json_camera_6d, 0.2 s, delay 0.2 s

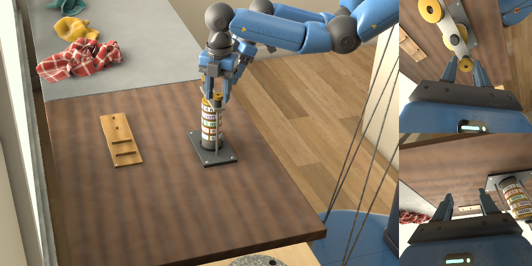R 89 -179 1898, -43 83 36, 34 52 -78, 60. L 50 -101 1644, -1 84 55, 93 21 -31, 38. Base. Camera 1028, 0 -83 -55
{"right": {"position": [0.089, -0.179, 1.898], "rotation": [0.836, 0.214, 0.506, 0.342, 0.518, -0.784], "gripper": 0.060}, "left": {"position": [0.050, -0.101, 1.644], "rotation": [0.370, -0.508, 0.778, 0.929, 0.207, -0.307], "gripper": 0.038}, "base": [0.000, 0.000, 0.000]}

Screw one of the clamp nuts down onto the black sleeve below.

{"right": {"position": [0.089, -0.179, 1.898], "rotation": [0.836, 0.212, 0.506, 0.344, 0.516, -0.784], "gripper": 0.060}, "left": {"position": [0.050, -0.102, 1.644], "rotation": [-0.481, -0.485, 0.730, 0.877, -0.262, 0.403], "gripper": 0.038}, "base": [0.000, 0.000, 0.000]}
